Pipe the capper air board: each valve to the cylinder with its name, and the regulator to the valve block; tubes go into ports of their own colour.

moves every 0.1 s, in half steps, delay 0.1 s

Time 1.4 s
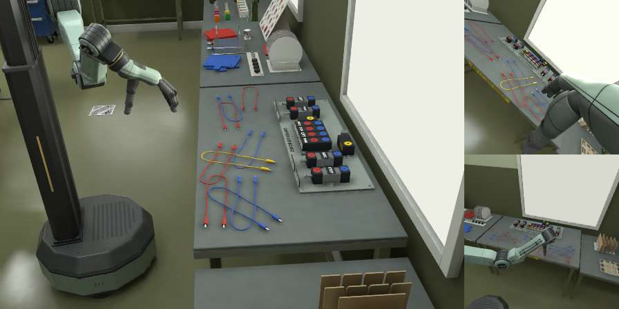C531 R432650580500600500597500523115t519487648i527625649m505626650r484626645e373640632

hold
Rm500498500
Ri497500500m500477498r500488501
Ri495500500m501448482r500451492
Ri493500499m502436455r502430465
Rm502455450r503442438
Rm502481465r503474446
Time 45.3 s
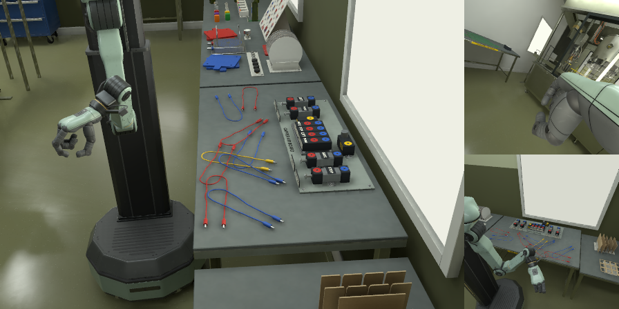C531 R365683563477591467420462453009t522536628i523576630m508553589r486549580e386702661

B500500476
B500500482
R502500499 B500500488
hold
B505500499
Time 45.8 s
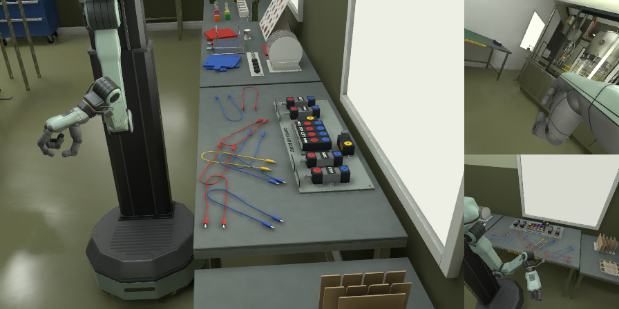C531 R357683564475591468418462458009t522536628i523576630m508553589r486549580e384702660

B517500501
B530500501
B541500501
B548500501
B550500501
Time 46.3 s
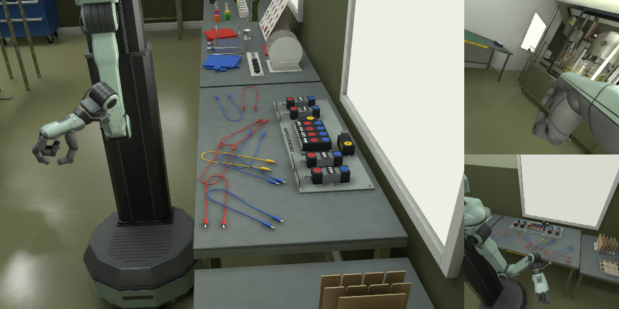C531 R358683546475591468418462458009t522536628i523576630m508553589r486549580e384702643

B548500500
B543500500
B533500500
B521500500
B508500501
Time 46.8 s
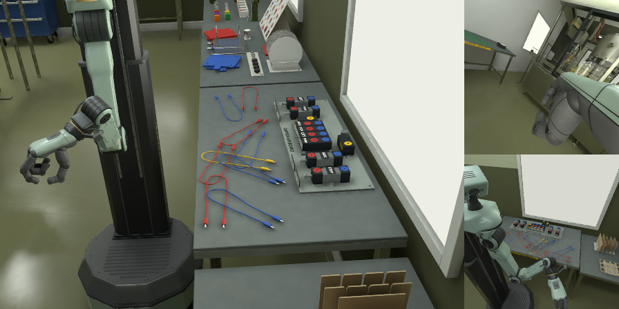C531 R358684525475591468418462458009t522536628i523576630m508553589r486549580e384702624

B501500504
B499500510
B499500517
B500500523
B500500529
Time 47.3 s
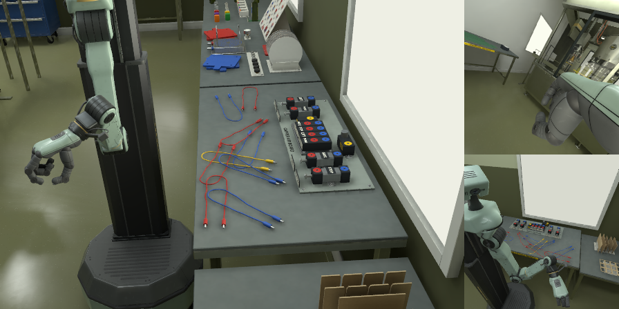C531 R364683525476591467419462455009t522536628i523576630m508553589r486549580e386702622

B500500535
R501498502 B500500541
R503500501 B500500546
B500500550
B500500554
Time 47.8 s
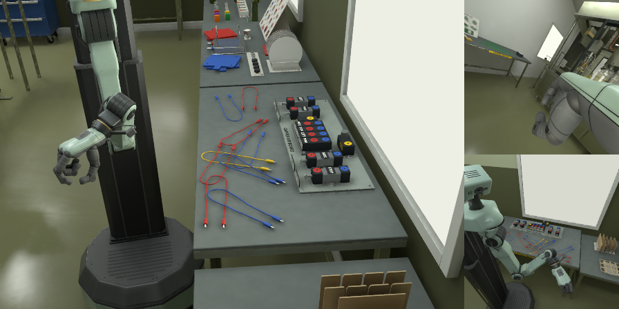C531 R386683524481591464427462443009t522536628i523576630m508553589r486549580e392702623

B500500558
B500500562
B500500564
B500500566
B500500567
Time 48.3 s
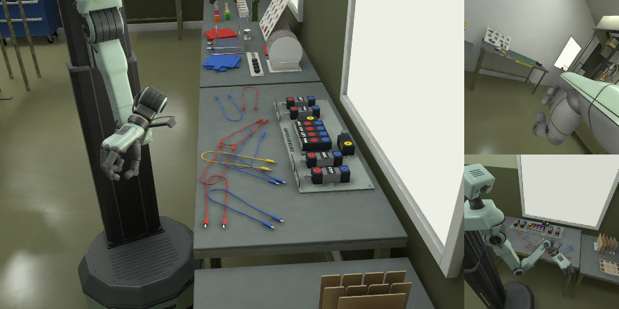C531 R418683529490591460442462427009t522536628i523576630m508553589r486549580e401702627

B500500568
B500500567
B500500567
B500500566
B500500564
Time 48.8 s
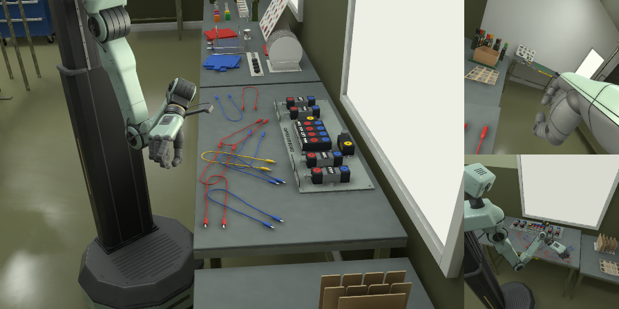C531 R452683544501591459463462415009t522536628i523576630m508553589r486549580e410702634

B500500561
B500500558
B500500554
B500500550
B500500546
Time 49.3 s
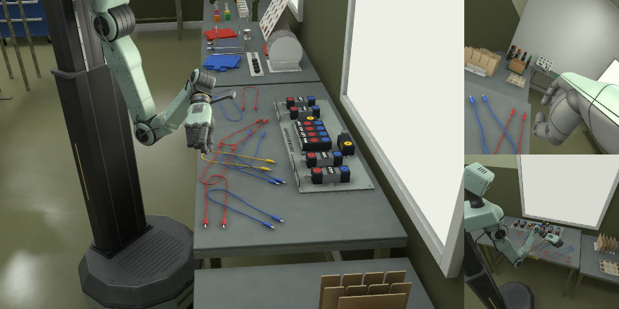C531 R477683563510591460483462409009t522536628i523576630m508553589r486549580e416702642

B500500541
B500500535
B500500529
B500500523
R499500498 B500500517
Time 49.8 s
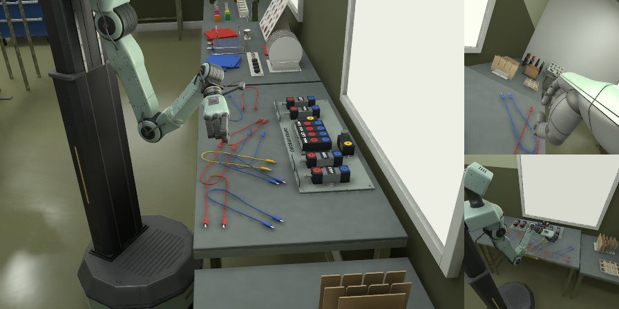C531 R490683578515591462496462408009t522536628i523576630m508553589r486549580e419702647

B500500511
R499500498
hold
hold
hold
hold
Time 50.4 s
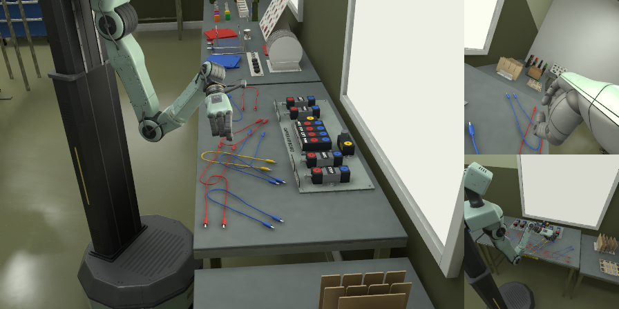C531 R493683580516591463499462407009t522536628i523576630m508553589r486549580e420702649

R512504523
R526508552500498500500
R539514577501492502500
R547516593504484503500
R546518600506478504500
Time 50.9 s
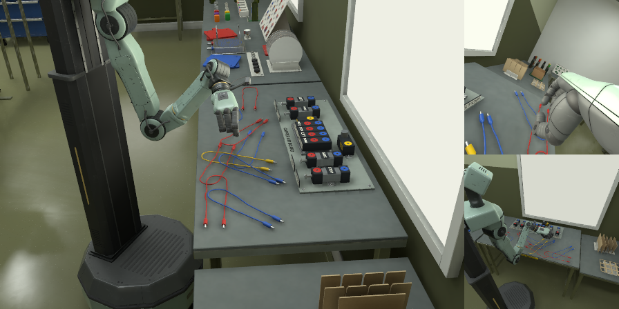C531 R499686593517591463503462407009t522536628i523576630m508553589r486549580e420702651

R545518601508474503500
R541518603509470504500
R538518604509468504500
R532516607509466504500
R526516608509464504500
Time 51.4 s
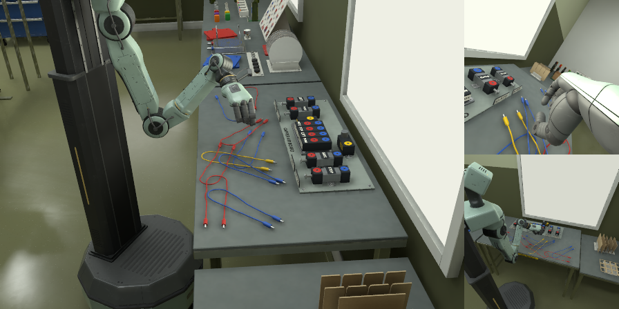C531 R512691625522594475531469410009t522536628i523576630m508553589r486549580e420702658

R519516607511462503500
R515516609512460505500
R511516609512460505500
R507516611512458505500
R505514612512456505500
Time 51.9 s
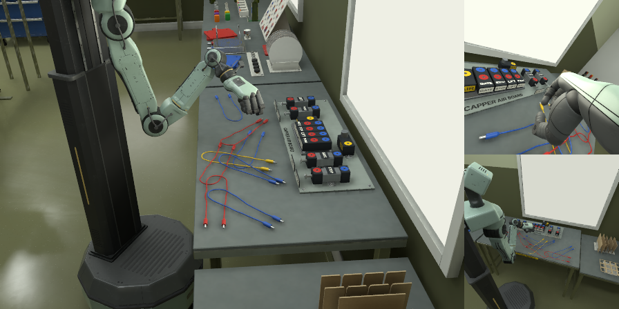C531 R515695653524597490560478423009t522536628i523576630m508553589r486549580e417703661

R503514611512458505500
R498514611512458505500
R496514610513456507500
R494514611513456507500
R494516611512458505500
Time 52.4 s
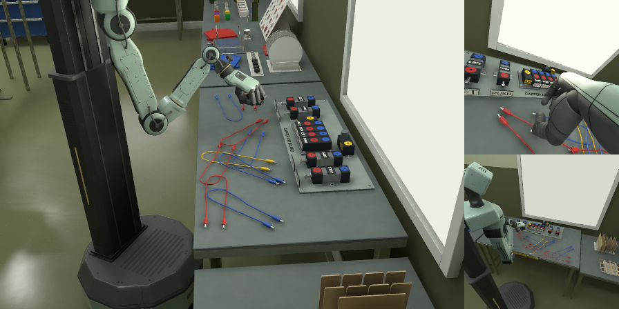C531 R514700688517598509589489455009t522536628i523576630m508553589r486549580e416703664

R489516611512458505500
R484514609512458505500
R479514609512460505500
R475516609512462505500
R469516606511464503500
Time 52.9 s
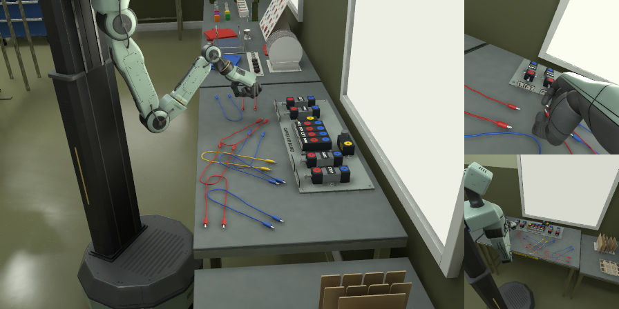C531 R509704719506597522599496490009t522536628i523576630m508553589r486549580e417702668

R463516604509466504500
R456518603509468504500
R453518601509470504500
R452522599509474504500
R456528594508478503500
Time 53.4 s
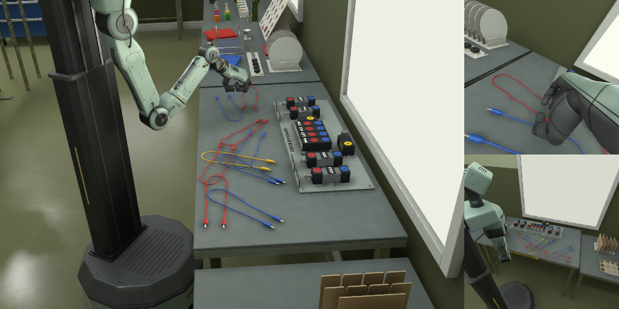C531 R498709744496596528599500516009t522536628i523576630m508553589r486549580e416702671

R472536573505484502500
R492540547505490502500
R504532525
R507522510
R505510502
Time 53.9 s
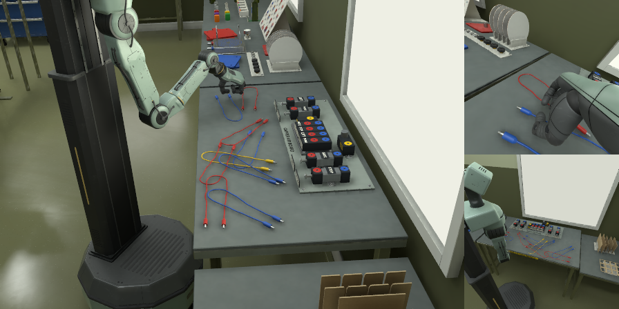C531 R493718759491595531596501527009t522536628i523576630m508553589r486549580e416701674

R502502499500500500500
hold
hold
R489518523502502499500
R480536544501506497500
R484542535
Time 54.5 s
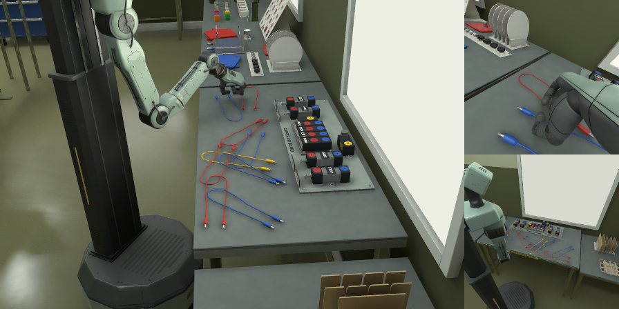C531 R493720761491595531597500526009t522536628i523576630m508553589r486549580e415701674

R493534517
R499520503
hold
Rt499499501
Rt499501501i500499500
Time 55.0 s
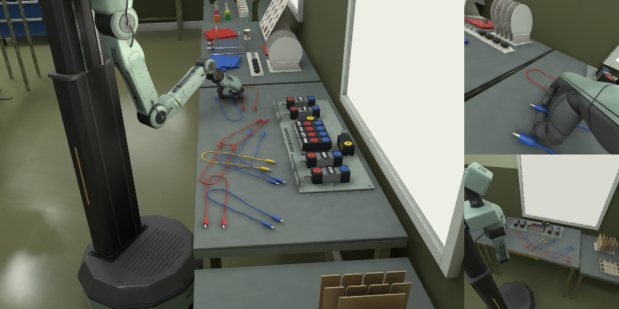C531 R491727766493595531597499524009t523537628i523576630m508553589r486549580e414702675

Rt499504501i500496501
hold
Ri501495500
Ri501495500
R500504500t500501500i501495500
